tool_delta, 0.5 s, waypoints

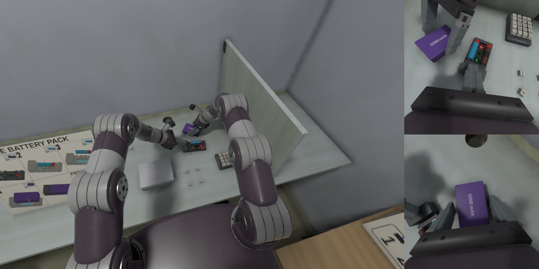R -55 741 622, -52 84 17, 29 -1 96, 79. L -101 724 507, 68 69 25, 33 1 -94, 0. Base. Camera 767, 0 79 61, 100 0 0

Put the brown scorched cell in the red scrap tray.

R509499482501500499491 L491504509499498499500 B500500500
